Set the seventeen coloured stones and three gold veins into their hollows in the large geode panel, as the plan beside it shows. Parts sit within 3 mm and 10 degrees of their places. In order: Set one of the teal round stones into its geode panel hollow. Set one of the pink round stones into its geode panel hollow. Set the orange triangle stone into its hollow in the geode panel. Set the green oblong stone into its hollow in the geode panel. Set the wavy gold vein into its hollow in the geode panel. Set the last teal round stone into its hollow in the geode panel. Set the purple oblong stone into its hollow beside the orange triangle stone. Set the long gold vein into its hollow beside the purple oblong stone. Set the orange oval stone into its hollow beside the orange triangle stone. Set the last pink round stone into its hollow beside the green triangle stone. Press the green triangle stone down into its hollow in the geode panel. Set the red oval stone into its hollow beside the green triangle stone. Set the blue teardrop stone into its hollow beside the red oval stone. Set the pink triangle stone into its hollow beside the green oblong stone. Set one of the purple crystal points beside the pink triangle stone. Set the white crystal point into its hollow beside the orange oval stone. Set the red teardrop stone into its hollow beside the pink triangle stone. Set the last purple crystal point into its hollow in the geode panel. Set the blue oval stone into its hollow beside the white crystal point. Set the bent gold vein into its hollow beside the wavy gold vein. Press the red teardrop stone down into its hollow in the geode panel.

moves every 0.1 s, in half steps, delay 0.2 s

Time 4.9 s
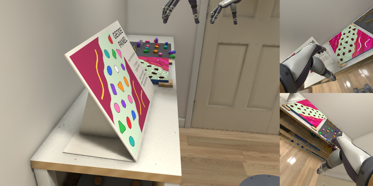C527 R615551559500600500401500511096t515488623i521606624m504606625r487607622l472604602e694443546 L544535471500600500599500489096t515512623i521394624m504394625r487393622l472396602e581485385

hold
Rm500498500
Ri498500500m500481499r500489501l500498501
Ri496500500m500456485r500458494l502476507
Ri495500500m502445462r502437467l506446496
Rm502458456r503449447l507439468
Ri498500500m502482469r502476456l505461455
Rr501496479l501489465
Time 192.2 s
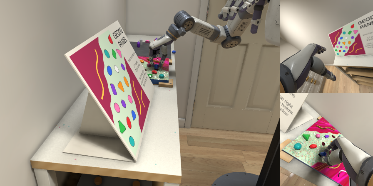C527 R525590500498600498400498504007t517531624i515561626m507545562r490543556l478541551e619566541 L567524395468594487586534537096t515512623i521394624m504394625r487393622l472396602e603457334

R500508500
Rt500511497i502488496
R500502500
hold
hold
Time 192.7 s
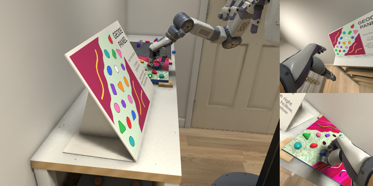C527 R525592500499600497400499504007t517531624i515561626m507545562r490543556l478541551e620566541 L567524395468594487586535537096t515512623i521394624m504394625r487393622l472396602e603457334

hold
R500500500t500506498i501494498
Rt500501500i500500501
Rt500498500i500502500
R500498500t500496500i500504500
R500490500t500494500i500507499m500500502r500499502l500499501
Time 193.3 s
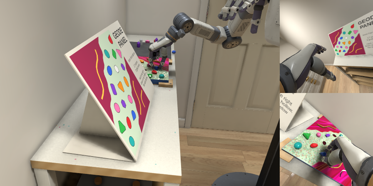C527 R525592500499600497400499504008t516530624i515562626m507545562r490543556l478541551e620566541 L567524395468594487586534537096t515512623i521394624m504394625r487393622l472396602e603457334

R500480500t499495500m500497504r500500504l501497503
R500464503t499498500i500503500m499500507r500498506l501498505
R499456513500502500500t499497500i500503500m499500506r500499503l500499503
R498462540500504500500m500500506r500497504l500500502
R498480569500508500500m500499505r500498503l500500502
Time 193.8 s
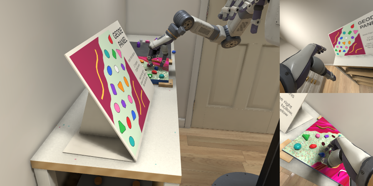C527 R525590500499600497400499504017t516524624i515569625m507543565r490542559l478539553e618565542 L567524395468594487586534537096t515512623i521394624m504394625r487393622l472396602e603457334

R497494605500512500500r500499503
R495498630500516500500r500500502l501500502
R495500644501516501500l501500502
R494500646501516501500r500501501
R495502644501516501500
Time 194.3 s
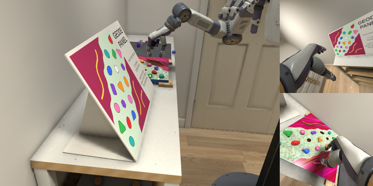C527 R524583520498600497401499512020t515522624i515572625m506543573r490540565l478539557e623562545 L567524395468594487586535537096t515512623i521394624m504394625r487393622l472396602e603457334

R495500644503518500500l500500501
R494500646503518500500
R493500644503516500500
R494500646501516501500e482476522
R495500644501518501500e475472523
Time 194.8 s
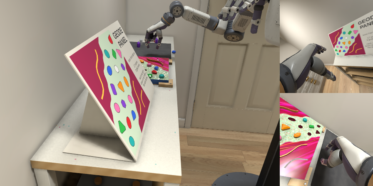C527 R523583553498600498403498524020t515522624i515572625m506543573r490540566l479539559e627558547 L567524395468594487586534537096t515512623i521394624m504394625r487393622l472396602e603457334

R495500647503518500500
R494500646503518500500
R494500646504516501500
R493500644504516501500
R492500639503516500500
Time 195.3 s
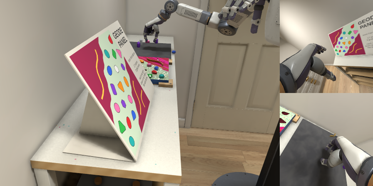C527 R521583593497600499408498539020t515522624i515572625m506543573r490541566l479539559e619551553 L567524395468594487586535537096t515512623i521394624m504394625r487393622l472396602e602457334

R494500635503516500500
R493502615503514500500
R495508589503512500500
R497518555
R499528527504504498500
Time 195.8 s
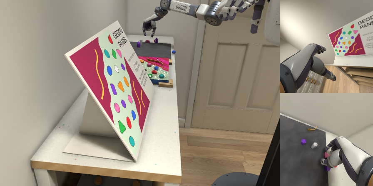C527 R520584624497600500413497550020t515522624i515572625m506543573r490541566l479539559e601539558 L567524396468594487586535537096t515512623i521394624m504394625r487393622l472396602e602457334

R497528509
R497520503
R499510501501500501500
hold
hold
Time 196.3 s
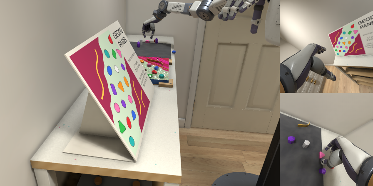C527 R519589634497600501416497554020t515522624i515572625m506543573r490541566l479539559e592535558 L567524395468594487586535537096t515512623i521394624m504394625r487393622l472396602e602457334

hold
hold
R500502500500506500500
R499506499500510500500
R499514499500512500500
R500518500500512500500
